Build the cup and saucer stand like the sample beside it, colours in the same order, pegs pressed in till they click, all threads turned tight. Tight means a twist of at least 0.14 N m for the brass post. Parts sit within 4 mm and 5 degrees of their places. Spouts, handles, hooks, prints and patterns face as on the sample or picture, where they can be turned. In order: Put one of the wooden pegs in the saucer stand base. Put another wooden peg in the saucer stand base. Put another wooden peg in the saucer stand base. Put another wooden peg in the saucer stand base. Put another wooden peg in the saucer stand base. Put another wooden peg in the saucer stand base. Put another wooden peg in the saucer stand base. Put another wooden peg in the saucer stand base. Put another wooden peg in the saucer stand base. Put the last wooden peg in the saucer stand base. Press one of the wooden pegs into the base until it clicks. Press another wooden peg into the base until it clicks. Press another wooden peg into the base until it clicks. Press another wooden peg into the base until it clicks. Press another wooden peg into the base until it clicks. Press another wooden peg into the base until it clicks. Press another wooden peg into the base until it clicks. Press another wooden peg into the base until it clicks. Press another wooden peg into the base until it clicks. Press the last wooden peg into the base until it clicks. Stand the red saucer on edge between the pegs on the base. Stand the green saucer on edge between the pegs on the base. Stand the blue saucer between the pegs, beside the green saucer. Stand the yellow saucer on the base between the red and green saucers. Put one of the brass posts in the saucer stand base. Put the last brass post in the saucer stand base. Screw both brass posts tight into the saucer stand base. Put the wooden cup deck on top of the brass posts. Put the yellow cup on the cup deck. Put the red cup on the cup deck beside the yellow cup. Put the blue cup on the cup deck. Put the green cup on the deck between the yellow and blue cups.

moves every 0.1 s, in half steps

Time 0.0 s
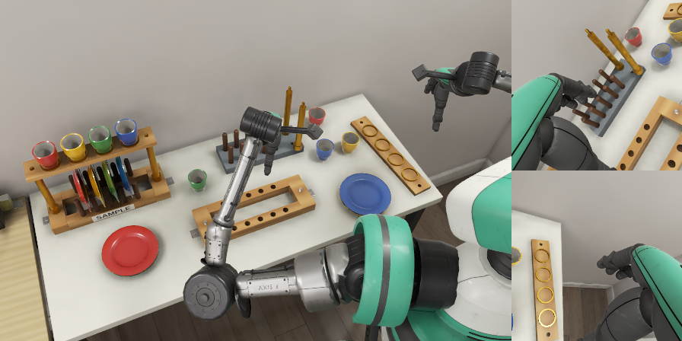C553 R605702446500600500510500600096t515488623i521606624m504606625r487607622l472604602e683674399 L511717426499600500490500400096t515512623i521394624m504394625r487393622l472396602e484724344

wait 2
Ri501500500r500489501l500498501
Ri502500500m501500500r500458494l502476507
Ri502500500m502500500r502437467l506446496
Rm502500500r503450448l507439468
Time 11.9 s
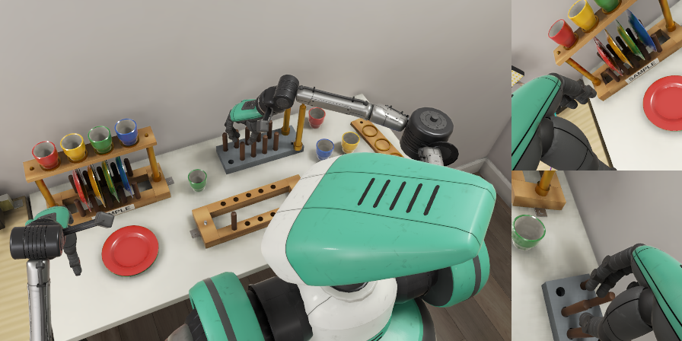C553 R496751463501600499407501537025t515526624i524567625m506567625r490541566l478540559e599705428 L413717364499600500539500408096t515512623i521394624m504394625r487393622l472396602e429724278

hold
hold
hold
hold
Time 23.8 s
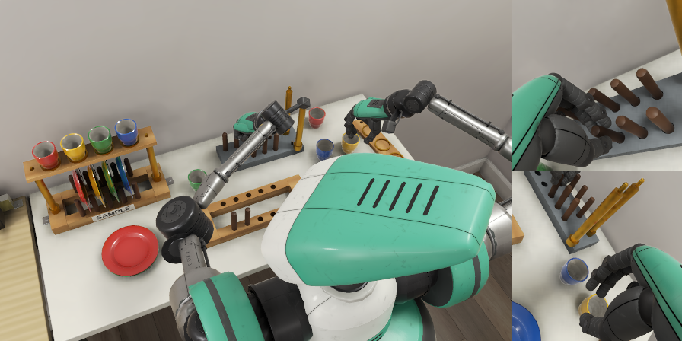C553 R572743459500600500420500560026t515526624i524567625m506567625r490540566l478539559e655700390 L503758467500600500562500421007t515466625i524444626m506443626r490460567l478461560e467723379

L500498500t501490496i498504497m500504497r500500497l501500497
L500490500t501488496i499505498
L501478498r500500497l501500497
L501466498t501490497m500505498r500500497l501500498
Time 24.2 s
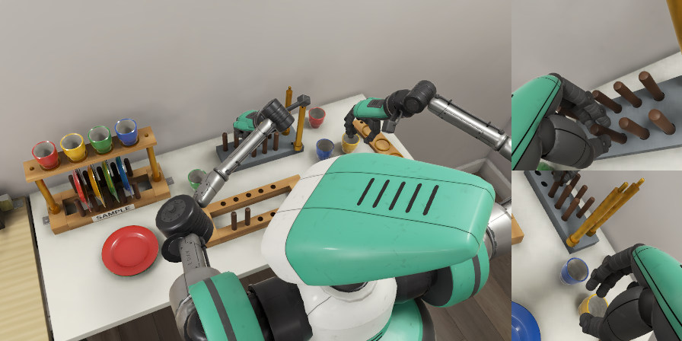C553 R572743460500600500420500560026t515526624i524567625m506567625r490540566l478539559e655700390 L503755467500600500562500421005t515464624i524444626m506443625r490460563l479461557e467722379

L500456493i498506498r500500497l500500498
L502448464r500500497l500500498
L504448432e454484487
L505462405r500499497l500499498e436472481
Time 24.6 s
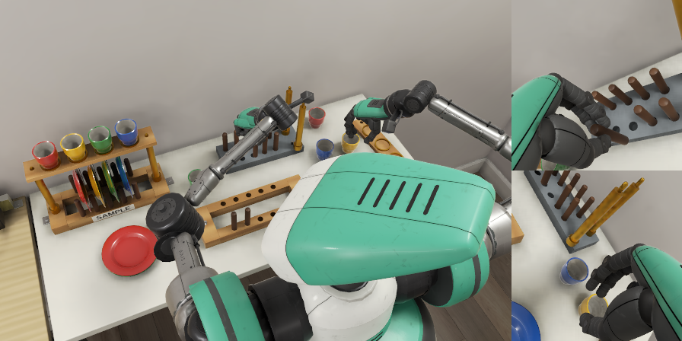C553 R572743460500600500420500560026t515526624i524567625m506567625r490540566l478539559e655700390 L504745458500600501562501421005t515464624i524444626m506443625r490460560l479460554e463719378

L506478391e430462476
L507490386e434458474
L508496388r500499498l500499498e446452476
L508500388e451446475
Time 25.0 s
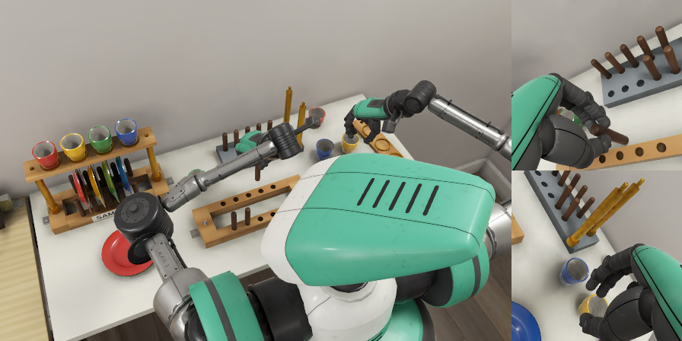C553 R572743460500600500420500560026t515526624i524567625m506567625r490540566l478539559e655700390 L506743435500600502561501421005t515464624i524444626m506443625r490459557l478459552e449711373

L508502388497498500500e456442476
L505510398r499499499e467446480
L503518417e479454484
L503528444e486464489
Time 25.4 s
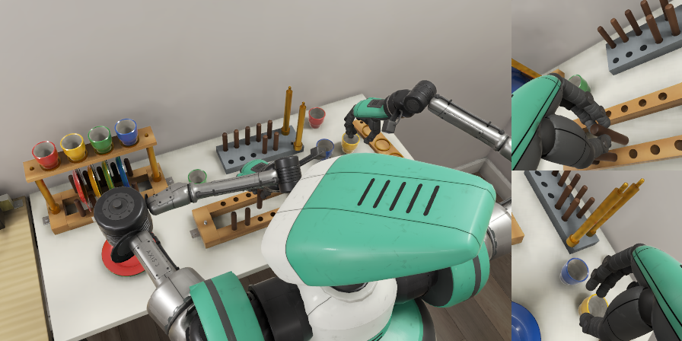C553 R572743459500600500420500560026t515526624i524567625m506567625r490540566l478539559e655700390 L507745416500600502562501421005t515464624i524444626m506443625r490458556l478459551e442700369

L502532468e494476495
L501522488e500488500
L500508497497500500500
hold
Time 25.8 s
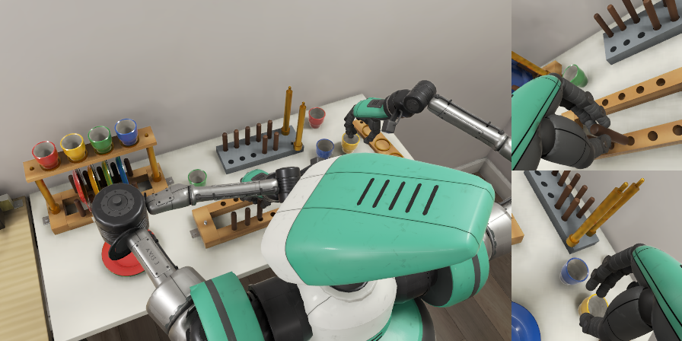C553 R572743460500600500420500560026t515526624i524567625m506567625r490540566l478539559e655700390 L507749413500600500562500422005t515464624i524444626m506443625r490458556l478459551e441697368

hold
L504506501e503494502
L508512503e506490505
L505510504e505486504
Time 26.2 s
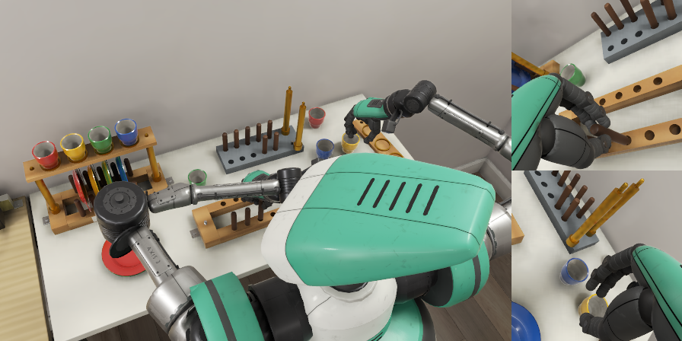C553 R572743459500600500420500560026t515526624i524567625m506567625r490540566l478539559e655700390 L508751413500600500562500422005t515464624i524444626m506443625r490458556l478459551e442696369

L502508501e502486501
L500508500e500492500
L498510499
L498512499
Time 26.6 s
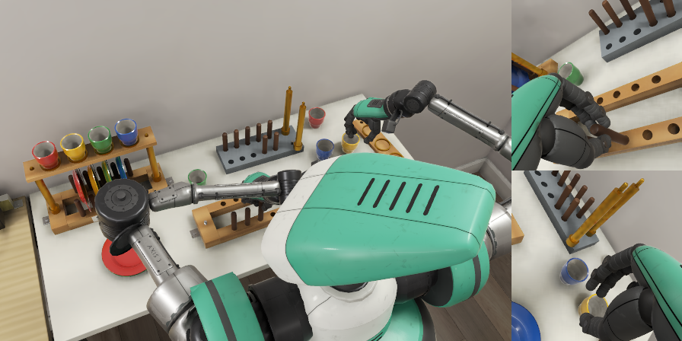C553 R572743459500600500420500560026t515526624i524567625m506567625r490540566l478539559e655700390 L508753414500600500562500422005t515464624i524444626m506443625r490458556l478459551e442694369

L500514500
L500518500
L501520498
hold
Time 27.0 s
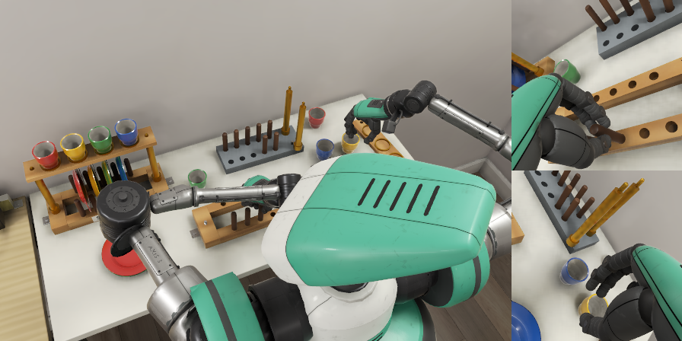C553 R572743459500600500420500560026t515526624i524567625m506567625r490540566l478539559e655700390 L508756414500600500562500422005t515464624i524444625m506444625r490458556l478459551e443696369

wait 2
Lt500495499i500503499m500502499
L500500500t500499500i500501500m500501500
L500492500t500501500i500499500m500499500
L500480500t500501500i499498500m500498500
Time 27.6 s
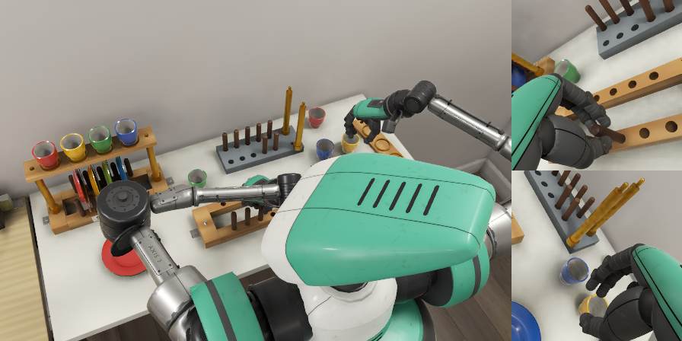C553 R572743460500600500420500560026t515526624i524567625m506567625r490540566l478539559e655700390 L508755414500600500562500422008t515466625i524443626m506442625r490458556l478459551e443696369

R500498500 L500460500t500502500i499497500m500497500
L499444504t500502500i500497500m500497500
L500444533t500508500i500491500m500492500r500500503l500501501e504470501
L503454565t500506500r500501504l501502505
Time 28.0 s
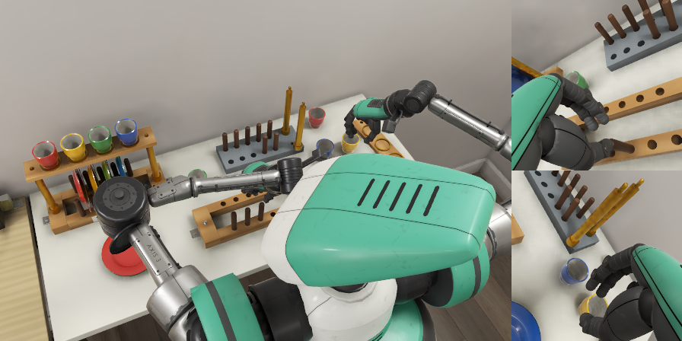C553 R572743459500600500420500560026t515526624i524567625m506567625r490540566l478539559e655700390 L508745418500600500562500422020t515471625i524436626m506437625r490458558l478459552e443692369

L506472590m500494500r501503505l500501504
L506486600r500501505
L506498603r500500504l500500502
L506502603r500499503e546500528
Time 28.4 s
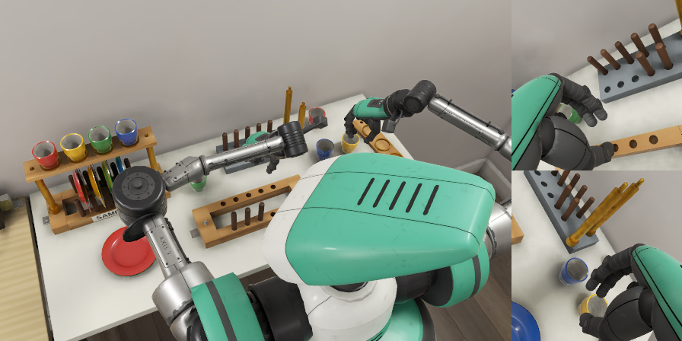C553 R572743460500600500420500560026t515526624i524567625m506567625r490540566l478539559e655700390 L509742436500600499562499422026t515473625i523433626m506433625r490460563l478460556e450691374

L505506605r500500502e549504528
L505508605r500500502l500500502e556506528
L506516603
L506522598
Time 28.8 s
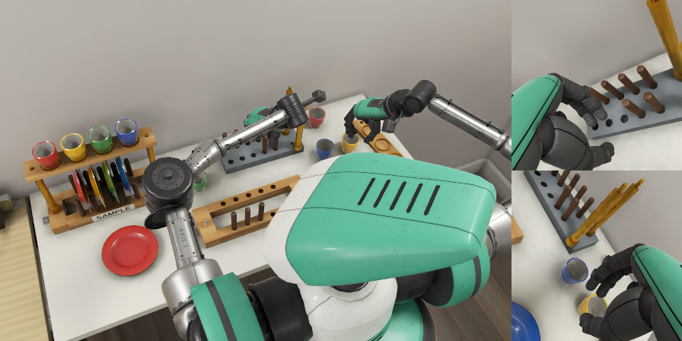C553 R572743460500600501420500560026t515526624i524567625m506567625r490540566l478539559e655699390 L510743458500600499562499422026t515474625i523433626m506432625r490460566l478460558e462692380

L504536576l501500501
L504542554504500498500e539542515
L501530528e518536506
L498514509503500500500l500501501
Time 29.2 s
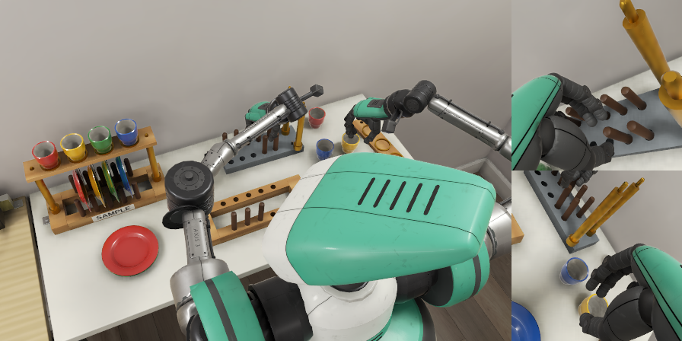C553 R572743460500600500420500560026t515526624i524567625m506567625r490540566l478539559e655700390 L510751470501600499562499422026t515474625i523433626m506432625r490460566l479460559e471699384

hold
hold
L501516498t500496500i500504500m500503500
L503532500t500494500i500506500m500505500
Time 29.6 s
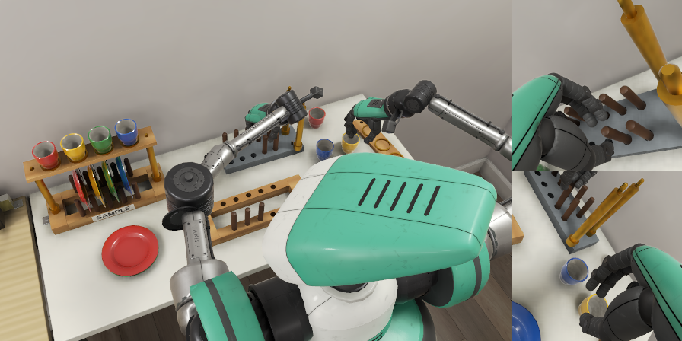C553 R572743459500600500420500560026t515526624i524567625m506567625r490540566l478539559e655699390 L511753470500600500562500422022t515472625i523435626m506434625r490460566l478461560e471700384

L502536501i500506500
L500528500t500495500i500506500m500505500
Lt500495500i500506500m500505500
L500504497t500495500i500506500m500505500
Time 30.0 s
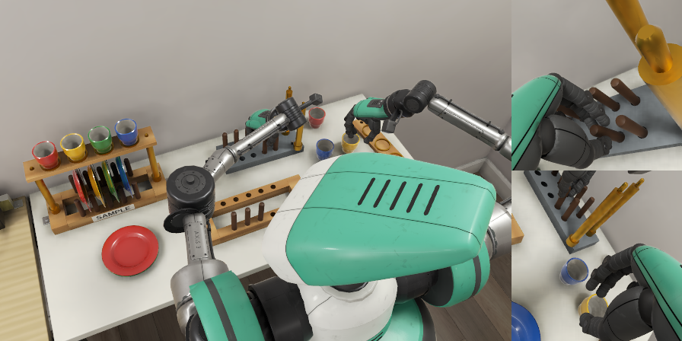C553 R572743460500600500420500560026t515526624i524567625m506567625r490540566l478539559e655700390 L511758470500600500562500422009t515466625i524442626m506440625r490460566l478461560e472703384

Lt500495500i500507500m500505500
L500500500t500498499i500503499m500501499
Lt500494497i499503498m500502498r500500499l501500499
L500500500t501489496i499504498m499504498r500500497l501500497
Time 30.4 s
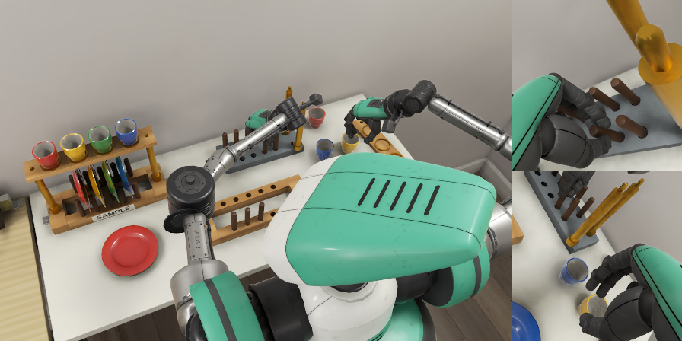C553 R572743460500600500420500560026t515526624i524567625m506567625r490540566l478539559e655700390 L511758470500600500562500422007t515465625i524445626m507441625r490460566l479461560e472703384

L500490500
L500478500t501492498i499503499m500504499r500500497l501500497
L500466500t501493498r500500497l501500497
L500456493500502500500i499503498m500504498
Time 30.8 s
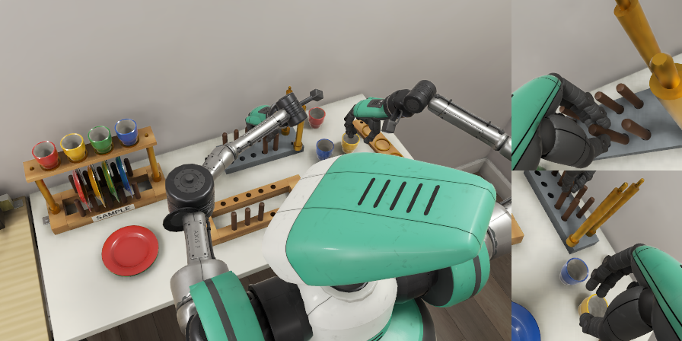C553 R572743460500600500420500560026t515526624i524567625m506567625r490540566l478539559e655700390 L511754470500600500562500422006t515463624i524445626m506441625r490460562l479461556e472702384

L502448464500512500500r500500497l500500498
L505450431500522500500e431468478
L505464405500528500500e418474469
L507478392498528499500t501492498i499504499m500505498r500499498l500499498e421484465
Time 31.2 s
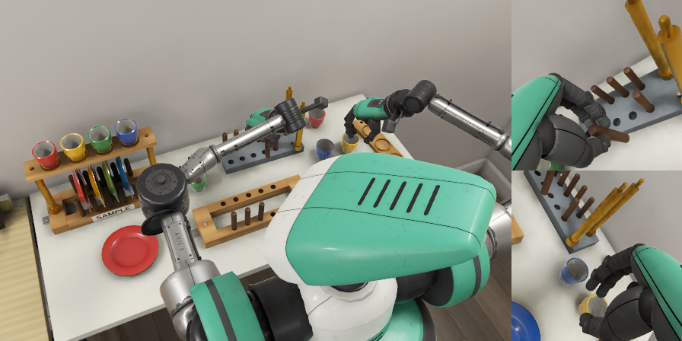C553 R572743460500600500420500560026t515526624i524567625m506567625r490540566l478539559e655700390 L512744455500600501549501413006t515463624i524445625m506441625r490460559l479461554e460696379

L510492389497528500500t501491497i499505499e428494462
L510494389497530500500t501490497r500499498e436496461
L510502389497530500500m500506498l500499499e439502461
L509506391498528499500r499499499e446502461
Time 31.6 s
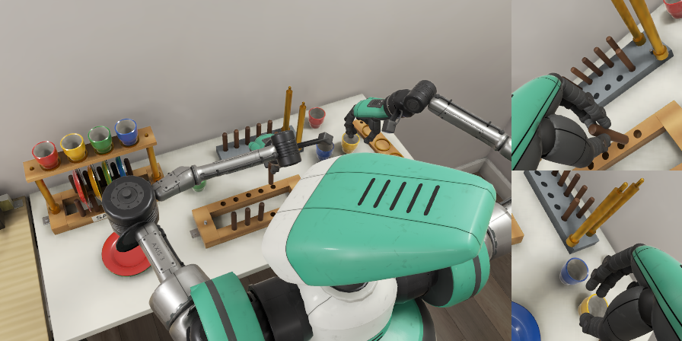C553 R572743460500600500420500560026t515526624i524567625m506567625r490540566l478539559e655700390 L514744432500600501530501405005t515463624i524445625m506441625r490459557l479460552e446695371

L509512403498526499500r499499499l500499499
L507518419497522500500
L504528445497516500500
L503532470497512500500m500507497r500499499l500499500
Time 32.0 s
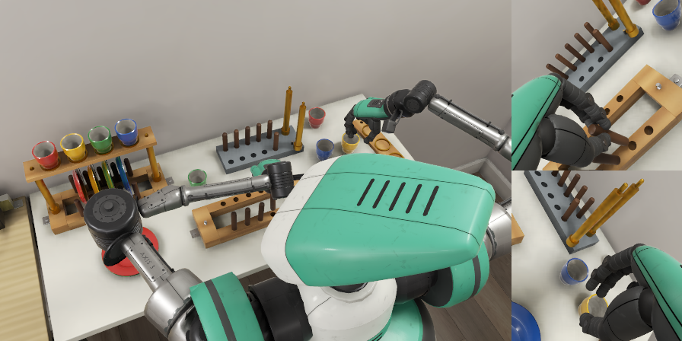C553 R572743459500600500420500560026t515526624i524567625m506567625r490540566l478539559e655700390 L516748418500600500516500401004t516463624i524446625m506441626r490458556l478459551e438697366

L503522487
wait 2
L500500500
hold
L499504504
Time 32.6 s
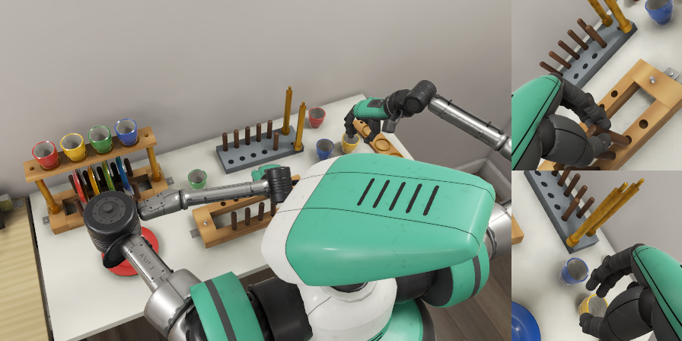C553 R572743460500600500420500560026t515526624i524567625m506567625r490540566l478539559e655700390 L516750417500600500514500401004t516463624i524446625m506441626r490457556l478458551e438699365

L500508507
L501508506
L500506503
L500508500
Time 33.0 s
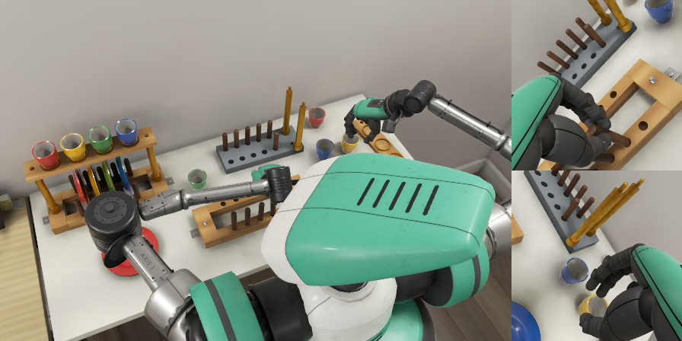C553 R572743460500600500420500560026t515526624i524567625m506567625r490540566l478539559e655700390 L516751418500600499514499401004t516463624i524446625m506441626r490457556l478458551e438700365

L501512498
L502512497t499492497i499502499m500508496
L504514495
L504516495
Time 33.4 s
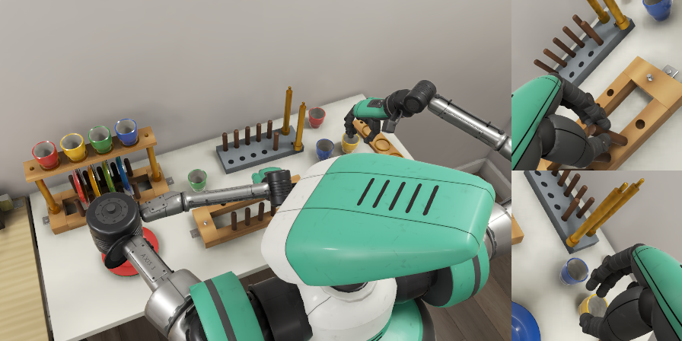C553 R572743460500600500420500560026t515526624i524567625m506567625r490540566l478539559e655700390 L516754418500600500515500401004t516463624i523447625m507441625r490457556l478458551e438701366

L502520497t499491497m499506497
L501516498e500500500
L500508500500500500500
hold
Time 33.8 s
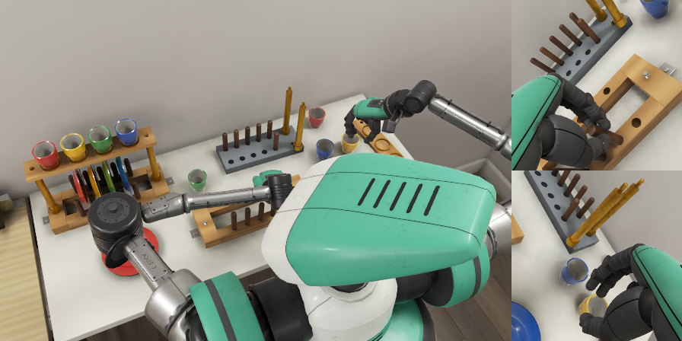C553 R572743459500600500420500560026t515526624i524567625m506567625r490540566l478539559e655700390 L517756417500600500514500401004t515463624i523447625m506441624r490457556l478458551e439701366

L498506499
Lt500493498i500501500m500505498
L498504499t500498500i500501500m500502500
L498500499t500501500i500499500m500499500
L498492499t500501500m500499500
L498480499t500502500i500498500m500498500
